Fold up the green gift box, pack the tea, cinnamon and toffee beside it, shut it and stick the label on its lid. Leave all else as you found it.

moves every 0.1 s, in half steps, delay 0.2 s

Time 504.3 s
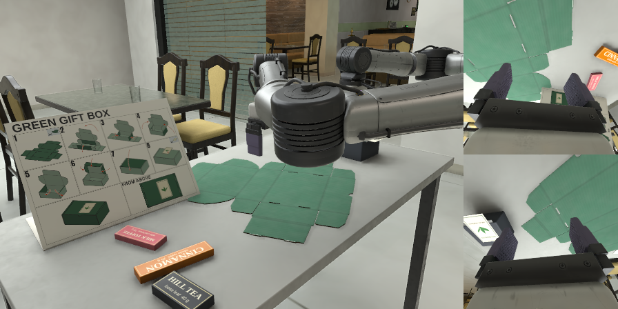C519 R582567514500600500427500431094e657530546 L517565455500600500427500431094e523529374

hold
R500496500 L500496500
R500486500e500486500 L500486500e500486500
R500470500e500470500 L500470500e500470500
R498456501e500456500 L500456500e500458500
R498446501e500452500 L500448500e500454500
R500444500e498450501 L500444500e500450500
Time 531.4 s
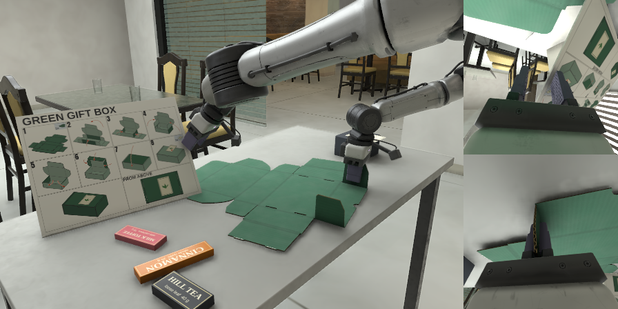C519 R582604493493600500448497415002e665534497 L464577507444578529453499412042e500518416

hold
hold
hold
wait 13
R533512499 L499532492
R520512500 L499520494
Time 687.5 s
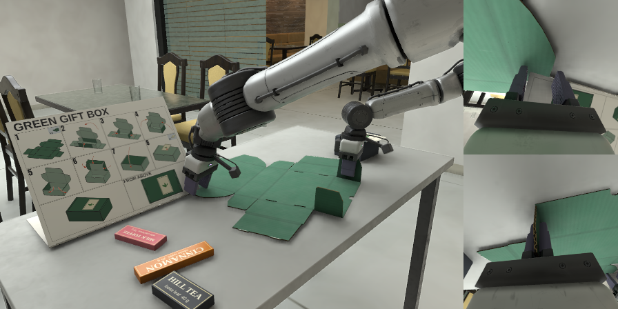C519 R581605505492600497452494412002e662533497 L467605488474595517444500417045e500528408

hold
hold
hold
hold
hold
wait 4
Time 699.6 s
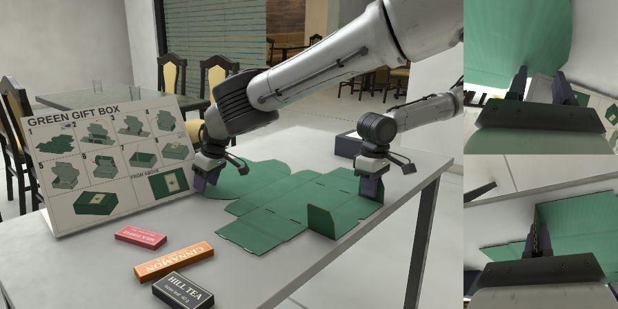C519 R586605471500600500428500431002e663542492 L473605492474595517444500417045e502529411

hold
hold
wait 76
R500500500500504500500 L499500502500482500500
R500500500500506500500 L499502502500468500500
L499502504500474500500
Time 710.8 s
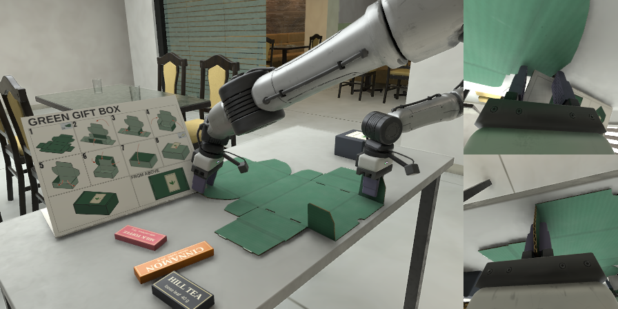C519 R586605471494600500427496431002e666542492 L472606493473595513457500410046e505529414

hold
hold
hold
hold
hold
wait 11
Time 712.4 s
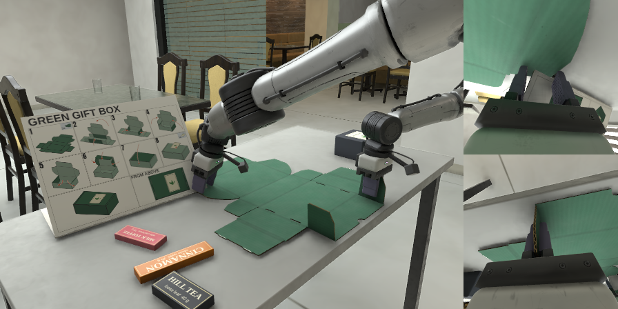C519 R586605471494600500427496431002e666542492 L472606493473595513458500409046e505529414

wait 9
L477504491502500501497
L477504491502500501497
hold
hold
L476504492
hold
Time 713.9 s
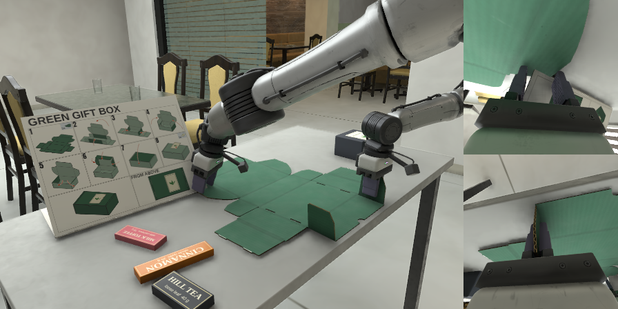C519 R587605471494600500427496431002e666542492 L472606492474596513458500409046e505529414

hold
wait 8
L476504492503498502500
hold
hold
hold
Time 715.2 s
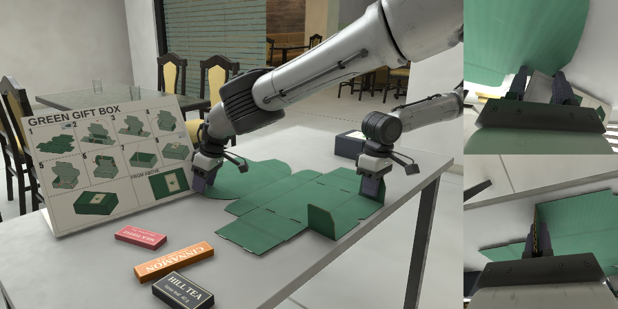C519 R587605471495600500427496431002e666542492 L472605492473595512458500409046e505529415

hold
hold
hold
hold
hold
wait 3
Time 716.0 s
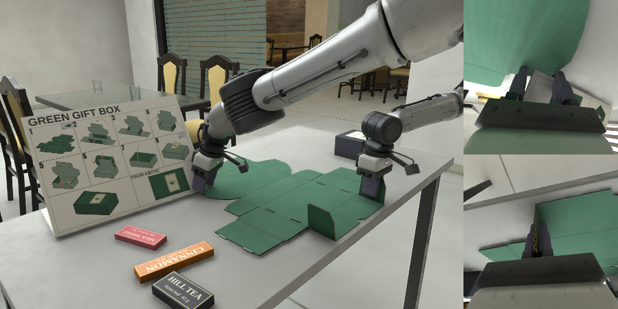C519 R587605471495600500427496431002e666542492 L472605493473595512458499409046e505529415

hold
hold
hold
hold
hold
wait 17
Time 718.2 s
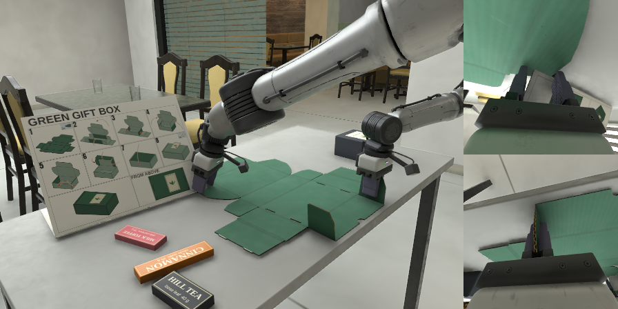C519 R587605471495600500427496431002e666542492 L472605492472595512458499409045e505529415

hold
hold
hold
hold
hold
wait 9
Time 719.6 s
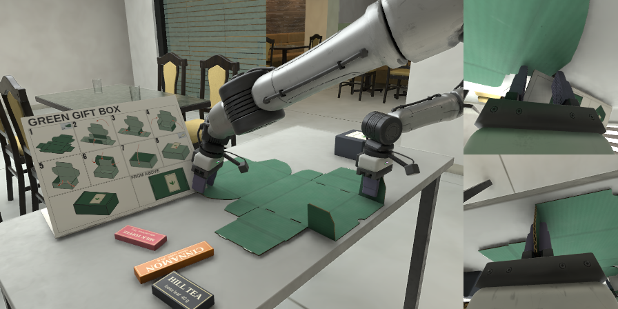C519 R587605471495600500427496431002e666542492 L472605492472595512458499409045e505529414

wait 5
R527508497 L473504490
R530508497 L468502489
R532508496 L467502488
R534508495 L464502488
hold
R535510496
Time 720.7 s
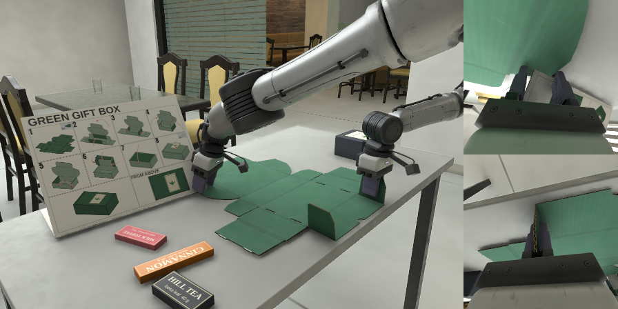C519 R587605471493600500427495431002e667542492 L472605492473595512457499410045e505529414

hold
L464502488
hold
hold
hold
L463502490
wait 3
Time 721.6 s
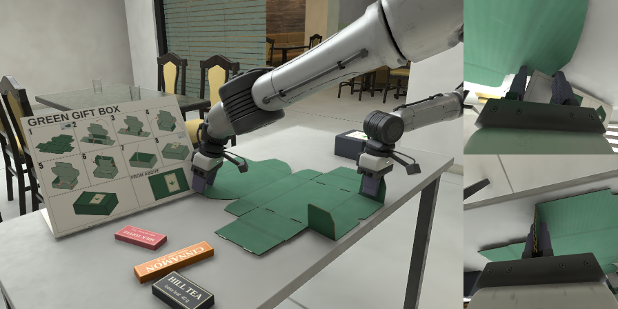C519 R587604471492600500428495431002e667542492 L471605492473596512457499410045e505529414

hold
hold
hold
hold
hold
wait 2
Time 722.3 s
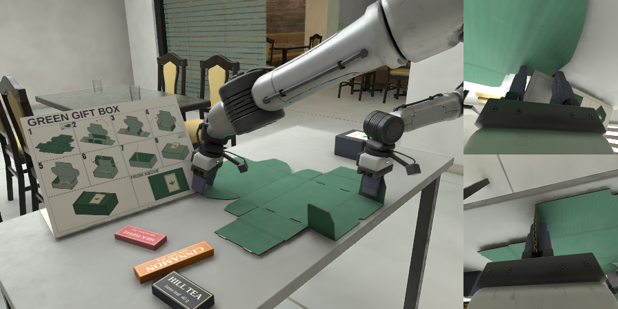C519 R587604471492600500428495431002e668542492 L471605492473596512457499410045e505529415

L464502488
hold
hold
hold
hold
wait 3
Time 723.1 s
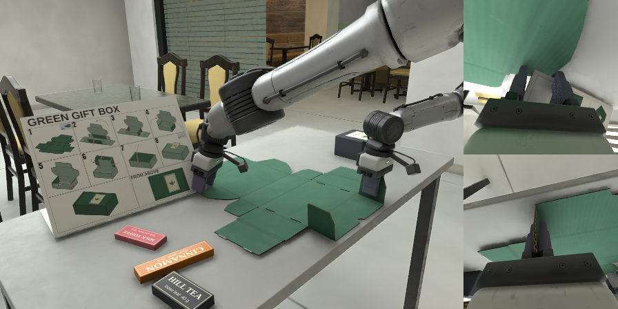C519 R587604471493600500428495431002e667542492 L471605492473596512457499410045e505529414

hold
hold
hold
hold
hold
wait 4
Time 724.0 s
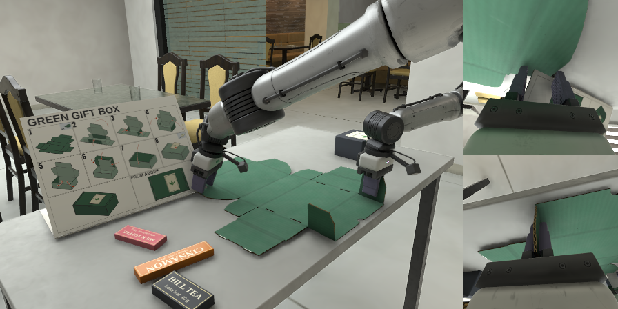C519 R587604471493600500428495431002e667542492 L471605492473596512457499410045e505529414

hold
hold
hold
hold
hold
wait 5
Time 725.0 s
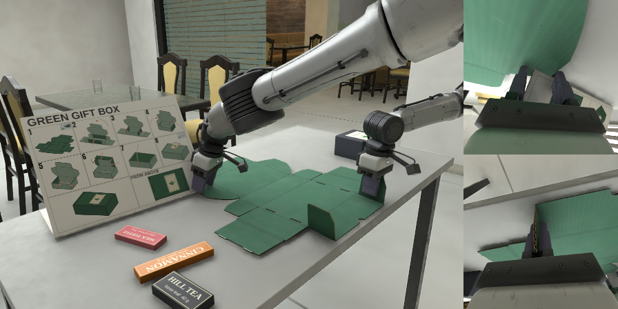C519 R587604471492600500428495431002e667542492 L471605492473596512457499410045e505529414

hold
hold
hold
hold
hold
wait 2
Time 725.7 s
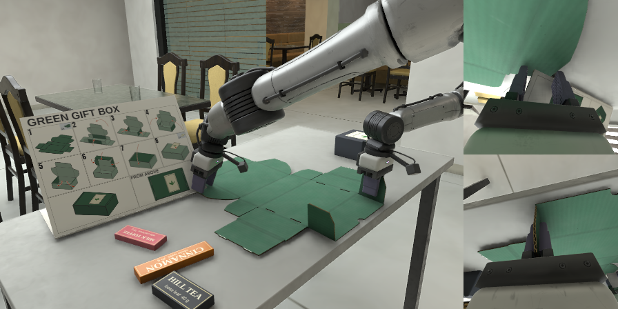C519 R587604471492600500428495431002e667542492 L471605492473596512458500409045e505529414

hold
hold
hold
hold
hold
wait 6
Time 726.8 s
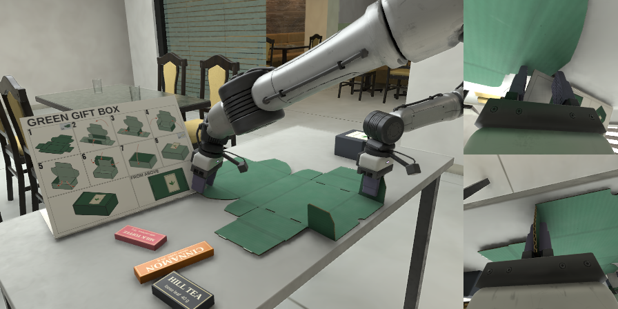C519 R587604471493600500428495431002e667542492 L471605492473596512458500409045e505529414

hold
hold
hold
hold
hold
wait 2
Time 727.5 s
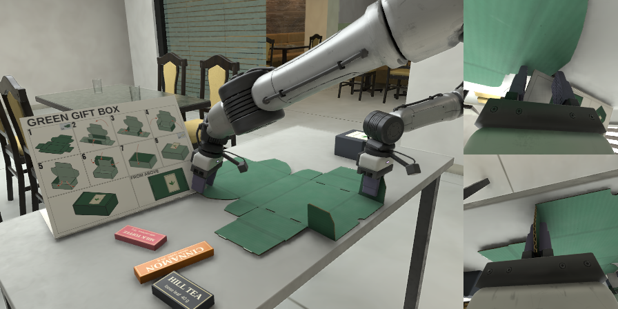C519 R587604471493600501428495431002e667542492 L471605492473596512458500409046e505529414

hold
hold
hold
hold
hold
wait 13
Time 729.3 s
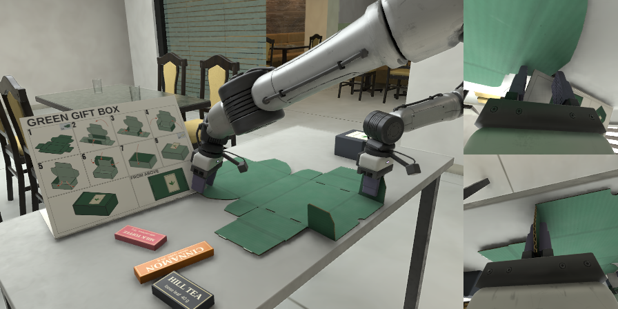C519 R587604471493600500428495431002e667542492 L471605492474596512458500409046e505529414

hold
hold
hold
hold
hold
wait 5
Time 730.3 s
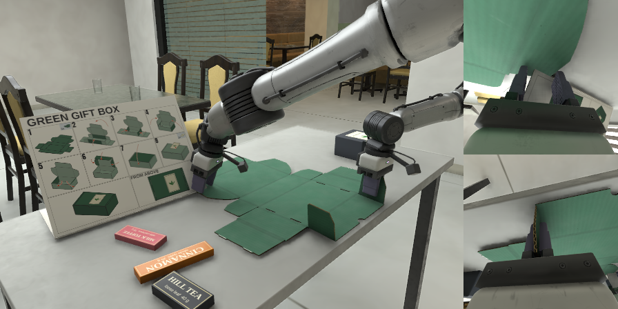C519 R587604471493600500428495431002e667542492 L471605492473596512458500409046e505529414

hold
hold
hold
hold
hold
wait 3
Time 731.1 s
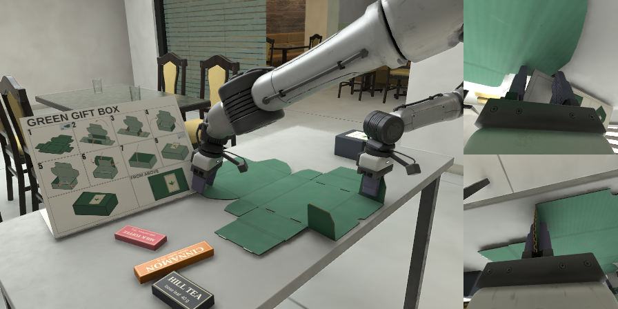C519 R587604471493600500428495431002e667542492 L471605492474596512458500409046e505529414

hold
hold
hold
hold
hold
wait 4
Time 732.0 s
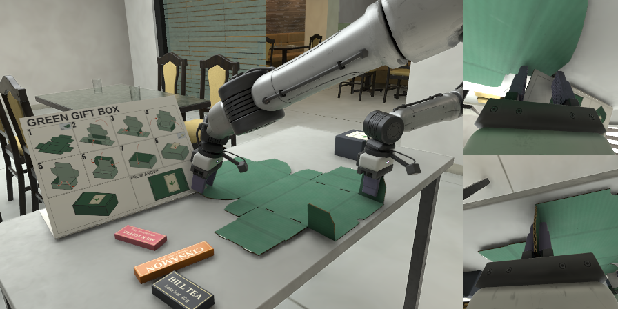C519 R587604471492600500428495431002e667542492 L471605492474596512458500409046e505529414

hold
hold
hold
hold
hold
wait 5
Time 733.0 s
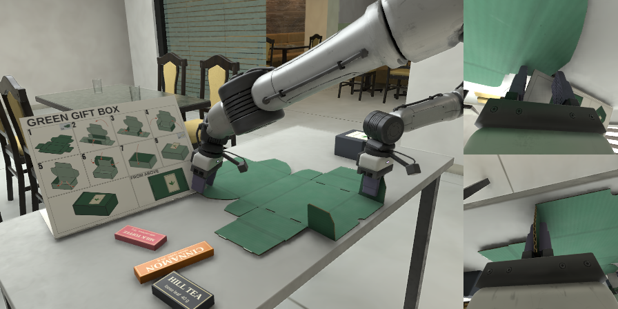C519 R587604471493600501428495431002e667542492 L471605492474596512458500409046e505529414

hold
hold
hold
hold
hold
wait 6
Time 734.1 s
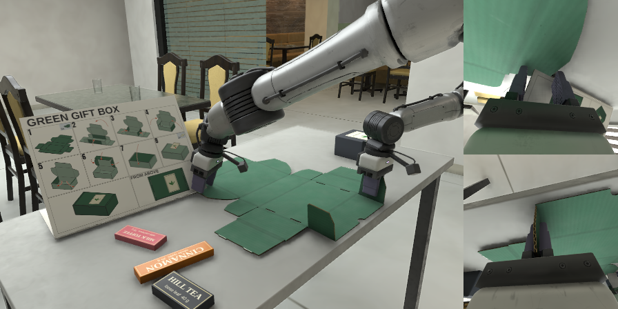C519 R587604471493600500428495431002e667542492 L471605492474596512458500409046e505529414

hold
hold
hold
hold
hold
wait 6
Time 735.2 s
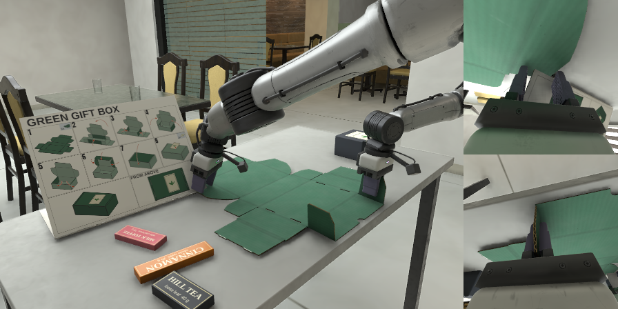C519 R587604471492600501428495431002e667542492 L471605492474596512458500409046e505529414

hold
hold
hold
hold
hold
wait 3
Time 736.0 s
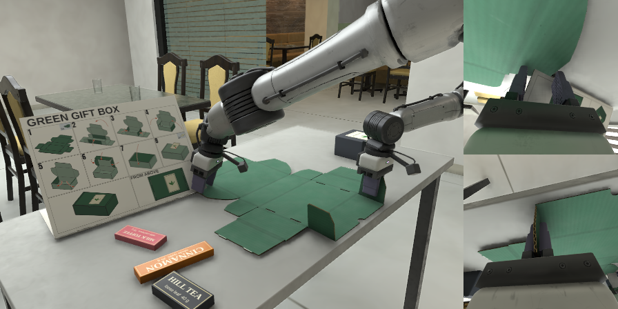C519 R587604471493600500428495431002e667542492 L471605492474596512458500409046e505529414

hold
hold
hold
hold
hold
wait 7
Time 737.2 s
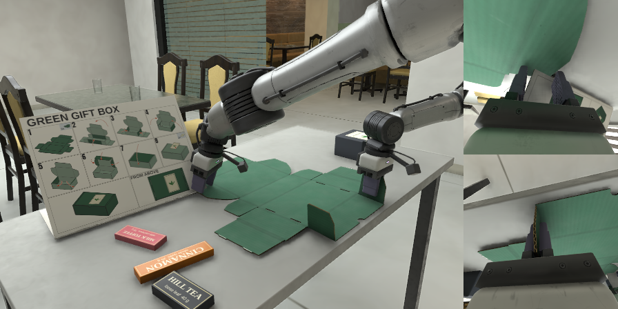C519 R587604471492600500428495431002e667542492 L471605492474596512458500409046e505529414

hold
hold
R537510500500506483500
R540510507499504484500
R542512511
R543512512500504483500e510490507
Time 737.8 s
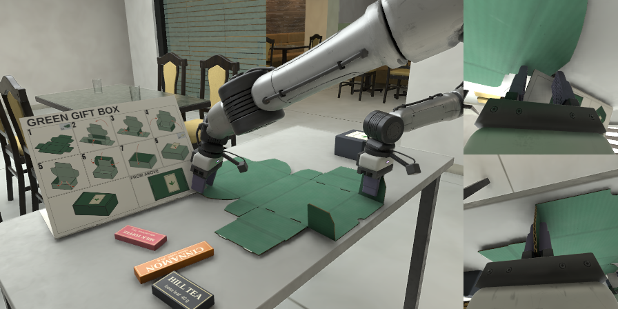C519 R587604471493600501428495431002e667542492 L471605492474596512458500409046e505529414

R544512510500504483500
R544512510499504482500
hold
hold
hold
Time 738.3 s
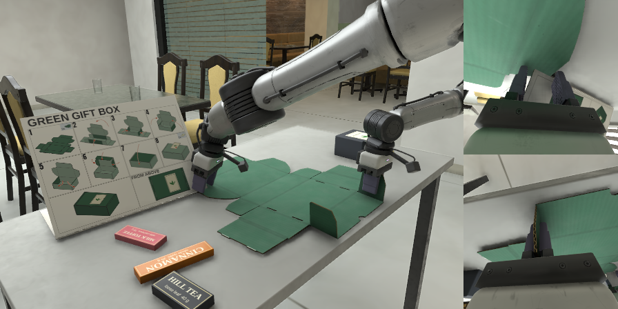C519 R588604474492600500429494429002e669540494 L472605492474596512458500409046e505529415

hold
R540512500500506483500
hold
hold
hold
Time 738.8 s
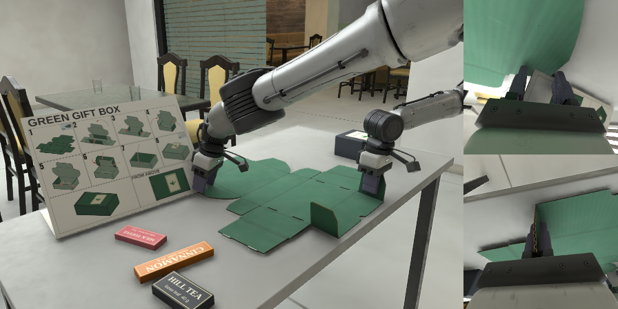C519 R588604475492600500430494429002e669540494 L472605492474596512458500409046e505529415

hold
hold
hold
hold
hold
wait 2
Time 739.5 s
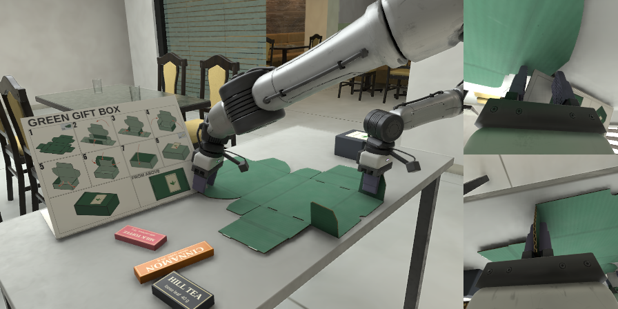C519 R588604475492600500430494429002e669540494 L472605492474596512458500409046e505529415

hold
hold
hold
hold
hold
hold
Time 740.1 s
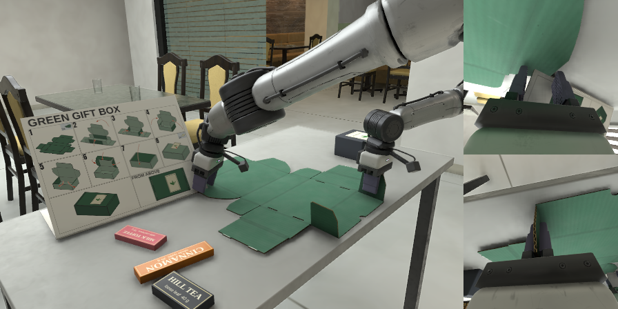C519 R588604475492600500430494429002e669540494 L472605492474596512458500409046e505529415

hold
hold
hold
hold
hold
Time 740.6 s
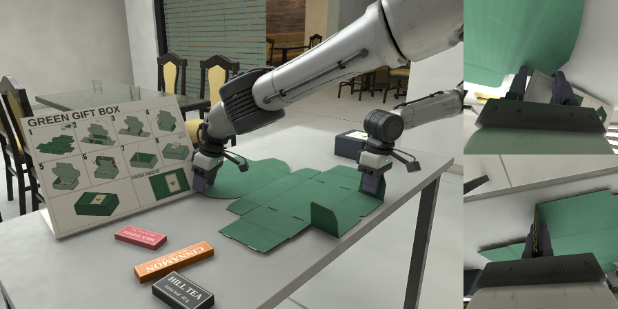C519 R588604475492600500430494429002e669540494 L472605492474596512458500409046e505529415

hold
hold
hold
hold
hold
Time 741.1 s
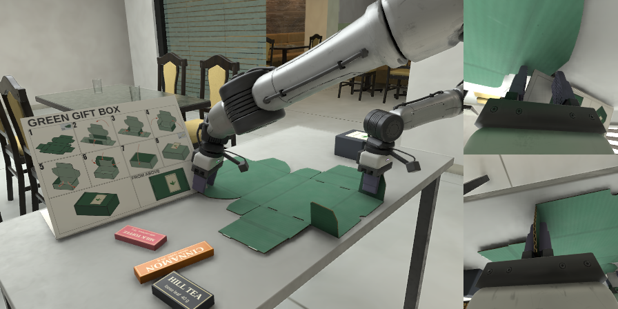C519 R588604475492600500430495429002e669540494 L472605492474596512458500409046e505529415

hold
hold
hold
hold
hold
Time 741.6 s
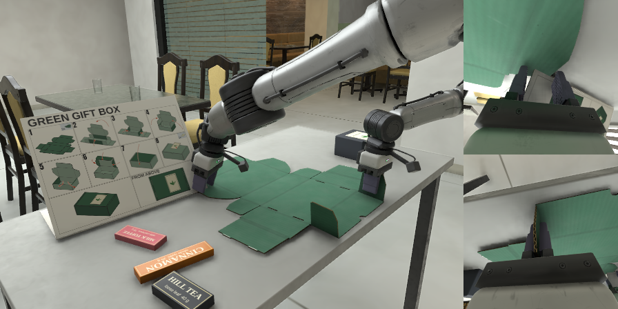C519 R588604475492600500430494429002e669540494 L472605492474596512458500409046e505529415

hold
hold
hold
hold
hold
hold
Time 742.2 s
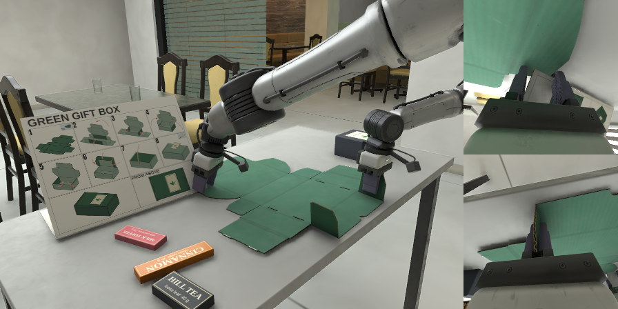C519 R588604475492600500430494429002e669540494 L472605492474596512458500409046e505529415

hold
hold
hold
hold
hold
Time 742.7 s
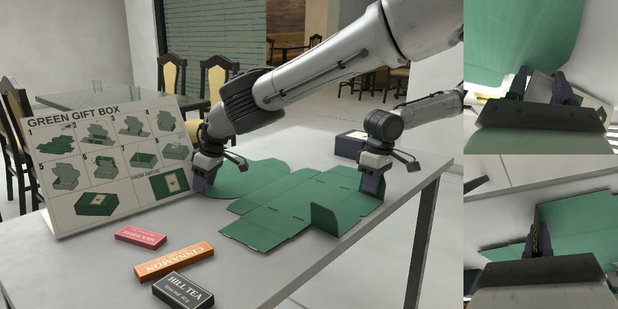C519 R588604475492600500430494429002e669540494 L472605492474596512458500409046e505529415

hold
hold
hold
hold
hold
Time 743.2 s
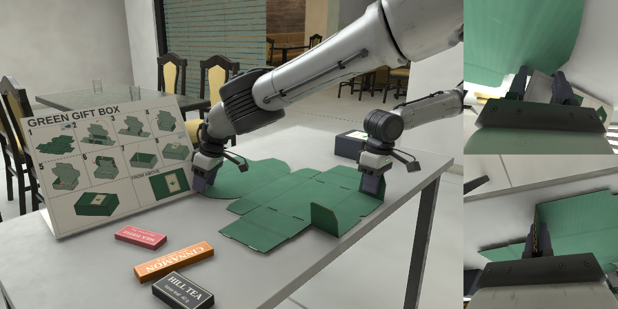C519 R588604475492600500430494429002e669540494 L472605492474596512458500409046e505529415

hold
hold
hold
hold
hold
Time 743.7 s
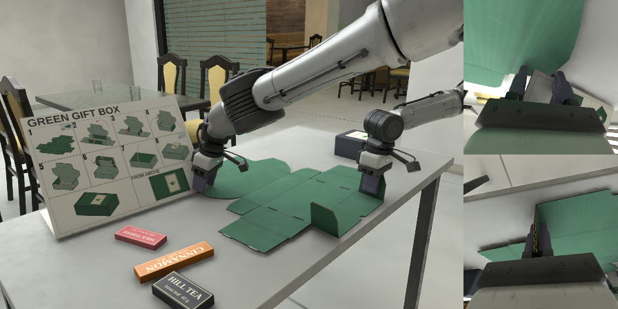C519 R588604475492600500430494429002e669540494 L472605492474596512458500409046e505529415

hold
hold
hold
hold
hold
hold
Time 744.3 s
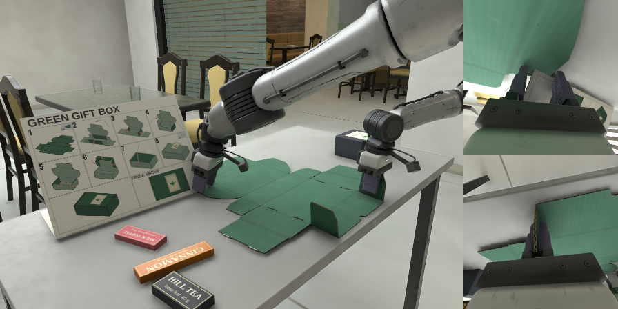C519 R588604475492600500430494429002e669540494 L472605492474596512458500409046e505529415

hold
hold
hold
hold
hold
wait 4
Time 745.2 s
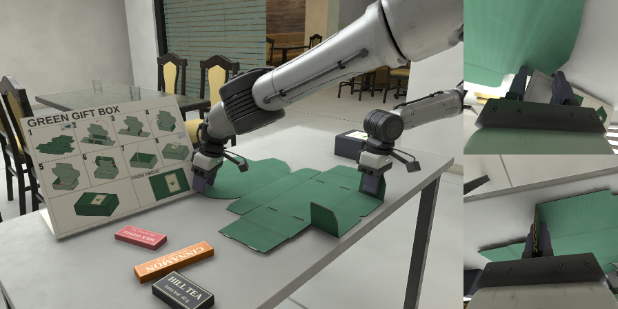C519 R588604475492600500430495429002e669540494 L472605492474596512458500409046e505529415

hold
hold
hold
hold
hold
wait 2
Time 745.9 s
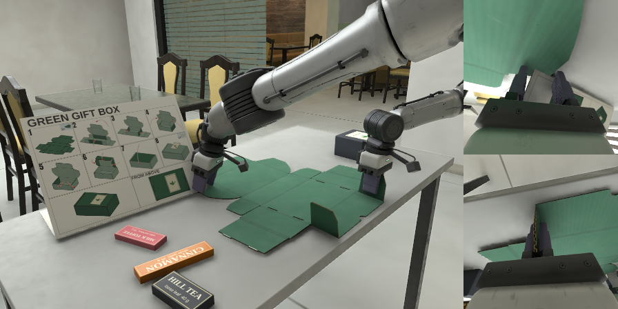C519 R588604475492600500430495429002e669540494 L472605492474596512458500409046e505529415

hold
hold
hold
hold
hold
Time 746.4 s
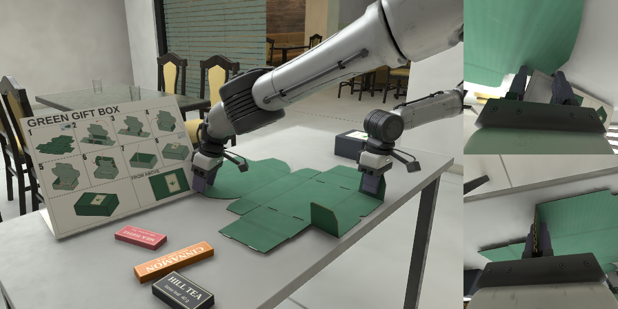C519 R588604475492600500430495429002e669540494 L472605492474596512458500409046e505529415

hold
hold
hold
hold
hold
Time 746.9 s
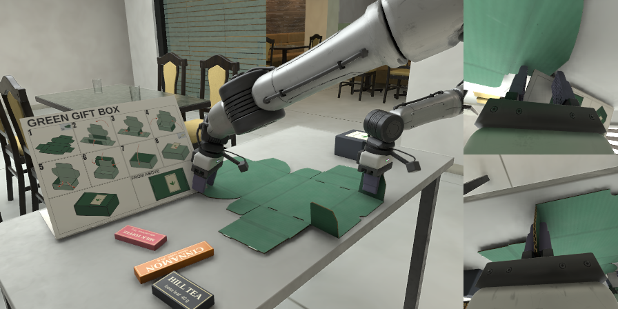C519 R588604475492600500430494429002e669540494 L472605492474596512458500409046e505529415

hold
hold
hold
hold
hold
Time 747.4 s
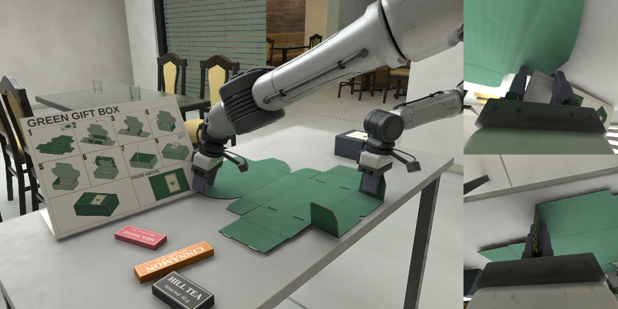C519 R588604475492600500430495429002e669540494 L472605492474596512458500409046e505529415

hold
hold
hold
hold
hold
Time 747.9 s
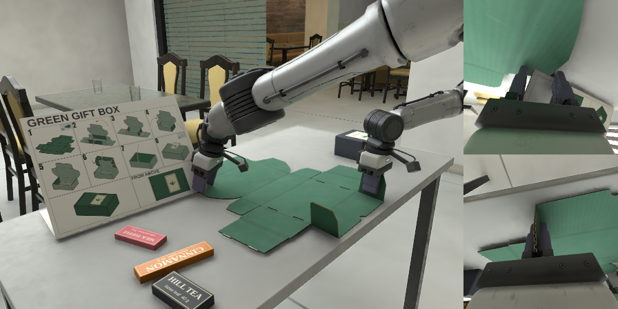C519 R588604475492600500430495429002e669540494 L472605492474596512458500409046e505529415

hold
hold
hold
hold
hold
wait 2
